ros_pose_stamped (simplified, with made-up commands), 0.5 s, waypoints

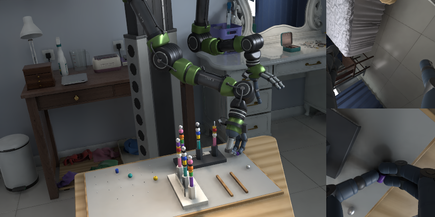R 553 -112 12, 0 0 -100, -27 96 0, 3, tips 0 -11 129, 12 6 130, -12 11 131. L 438 224 136, 66 0 -76, -75 6 -65, 126, tips 0 75 145, 12 -74 147, -12 -74 147. Base. Camera 1346 -957 670, -77 52 -37, 59 81 -9
right_pose: {position: {x: 0.5532, y: -0.1121, z: 0.0123}, orientation: {x: -0.134, y: 0.991, z: -0.001, w: 0.001}}
right_gripper: {position: 0.0028}
right_thumb: {thumb_x: 0.0000, thumb_y: -0.0114, thumb_z: 0.1291}
right_index: {index_x: 0.0115, index_y: 0.0060, index_z: 0.1300}
right_middle: {middle_x: -0.0115, middle_y: 0.0109, middle_z: 0.1307}
left_pose: {position: {x: 0.4377, y: 0.2245, z: 0.1360}, orientation: {x: -0.643, y: 0.681, z: -0.242, w: 0.253}}
left_gripper: {position: 0.1261}
left_thumb: {thumb_x: 0.0000, thumb_y: 0.0752, thumb_z: 0.1454}
left_index: {index_x: 0.0115, index_y: -0.0741, index_z: 0.1465}
left_middle: {middle_x: -0.0115, middle_y: -0.0741, middle_z: 0.1465}
base: {forward: 0.0000, left: 0.0000, turn_left: 0.000}

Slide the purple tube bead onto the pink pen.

right_pose: {position: {x: 0.5525, y: -0.1123, z: 0.0209}, orientation: {x: -0.136, y: 0.991, z: -0.002, w: 0.002}}
right_gripper: {position: 0.0000}
right_thumb: {thumb_x: 0.0000, thumb_y: -0.0082, thumb_z: 0.1274}
right_index: {index_x: 0.0115, index_y: 0.0059, index_z: 0.1294}
right_middle: {middle_x: -0.0115, middle_y: 0.0079, middle_z: 0.1290}
left_pose: {position: {x: 0.4374, y: 0.2245, z: 0.1362}, orientation: {x: -0.644, y: 0.681, z: -0.243, w: 0.251}}
base: {forward: 0.0000, left: -0.0001, turn_left: 0.000}
